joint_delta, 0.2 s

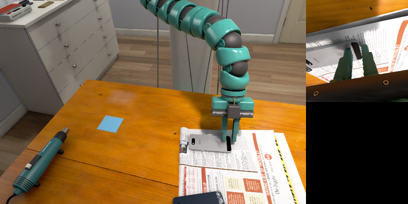R joints -15 23 -18 5 -28 -25 41, 700 263 774, 39 6 -92, -16 99 0, 18. Torso joints 625. Camera 1166 227 1316, -69 -29 -66, -31 95 -10

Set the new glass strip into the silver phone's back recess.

R595505453486523516384521
